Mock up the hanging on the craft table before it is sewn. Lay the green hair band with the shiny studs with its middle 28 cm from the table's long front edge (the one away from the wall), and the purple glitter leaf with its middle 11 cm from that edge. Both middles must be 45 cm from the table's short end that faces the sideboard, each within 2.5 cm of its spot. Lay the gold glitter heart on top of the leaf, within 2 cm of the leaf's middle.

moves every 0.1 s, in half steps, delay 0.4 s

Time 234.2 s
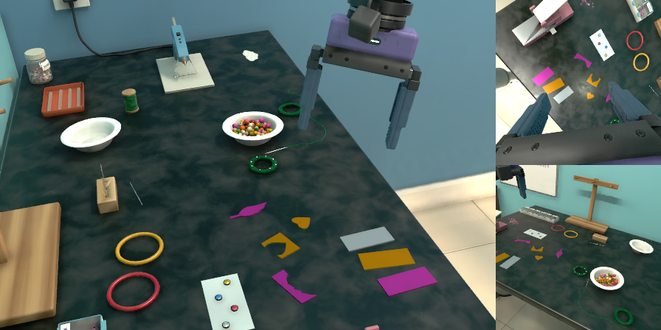C533 R527592404477596483404480519094e577481409

hold
R490506506498504500500
R477518519494510500488
R461528532488520501500
R448536544482530501475
R440544551478538501500
R438548555476544503461
R440550557474548505500
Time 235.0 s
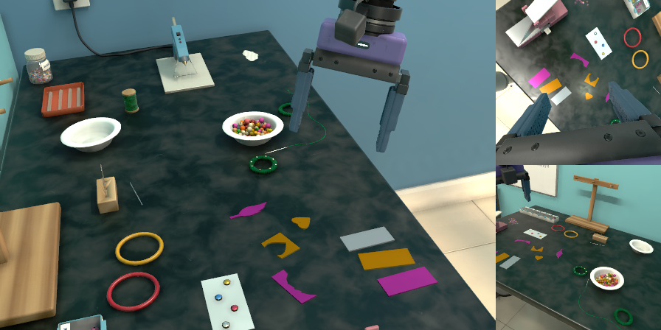C533 R522595408475595481406481528094e572485412

R440554557474550507460
R442560553476550509485
R446566550478552509490
R452572540480548511500
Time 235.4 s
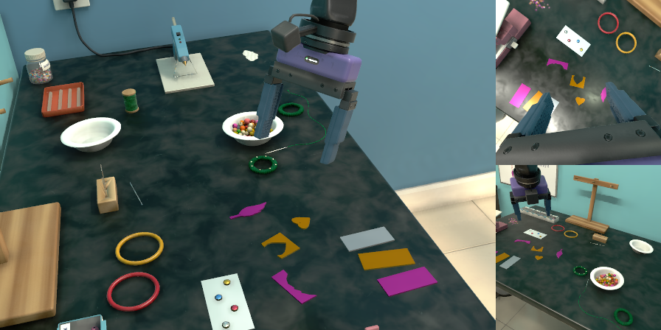C533 R508606420466590473420488559055e562498423

R459576530484544511500
R469570519490534506500
R478558507494520504500
R488538501498510504500e486534501
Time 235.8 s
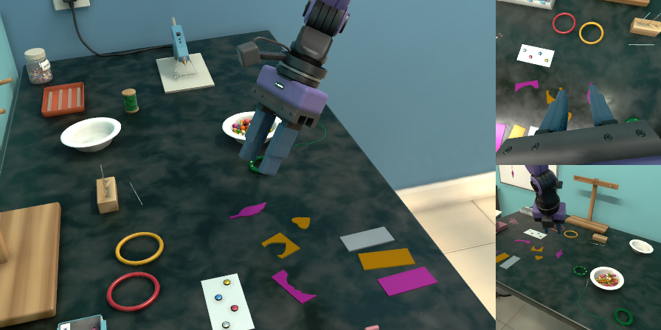C533 R496621431450583473448497586035e555515432

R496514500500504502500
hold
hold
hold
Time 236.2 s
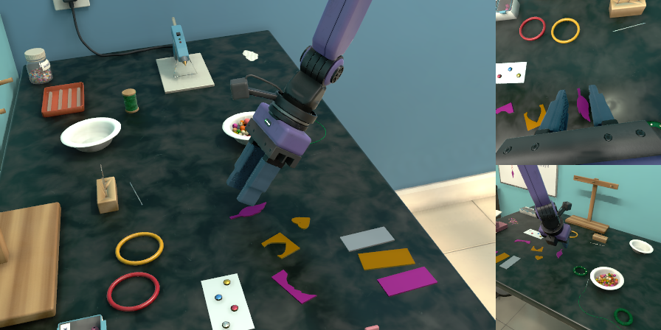C533 R491634433443579478464500593035e552528434

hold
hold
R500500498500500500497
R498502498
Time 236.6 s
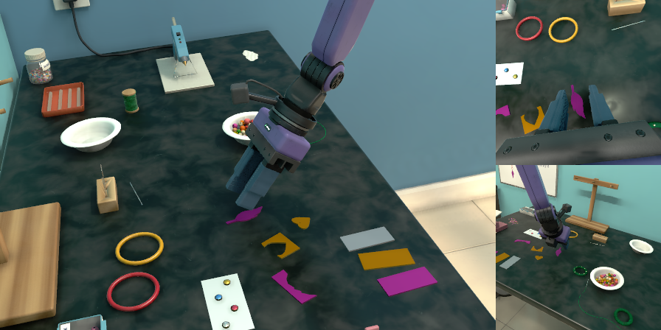C533 R491634433443579478465500594035e551528434

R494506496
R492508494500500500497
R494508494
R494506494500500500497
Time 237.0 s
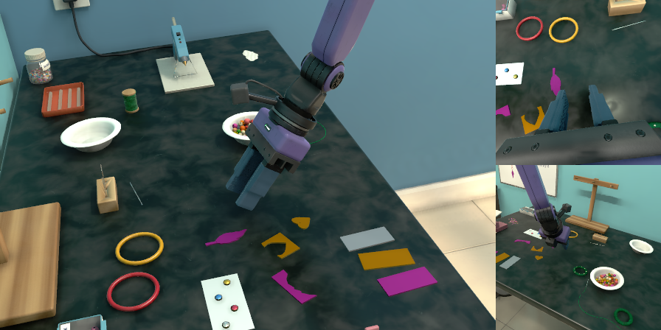C533 R491634433443579479465500594033e551528433

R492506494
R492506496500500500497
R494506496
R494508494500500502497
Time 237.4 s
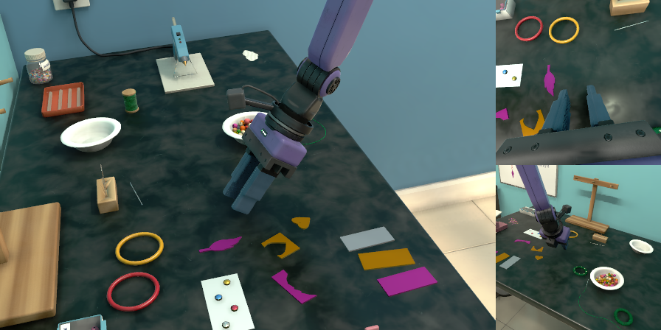C533 R489635432443579478465500594027e550530433

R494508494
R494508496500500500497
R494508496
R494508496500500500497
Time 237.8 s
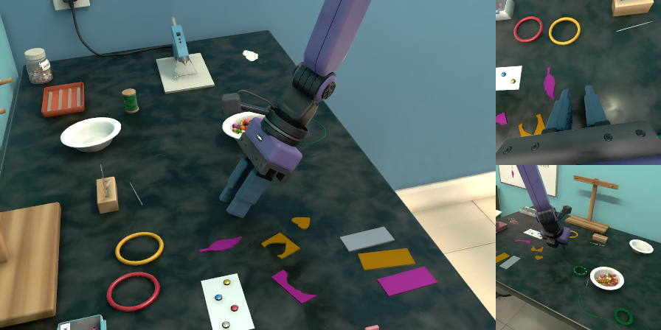C533 R488637430442579478465500594021e549532432

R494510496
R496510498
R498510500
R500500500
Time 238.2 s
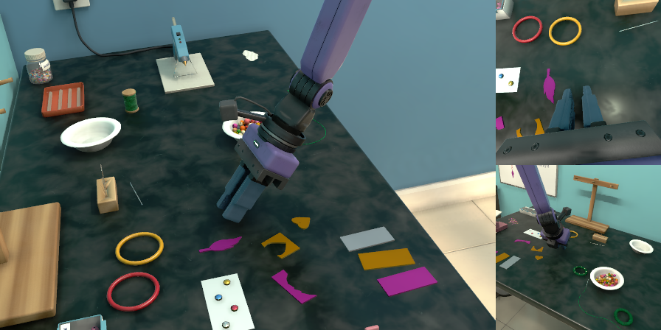C533 R486639430442579478465500594015e548534431

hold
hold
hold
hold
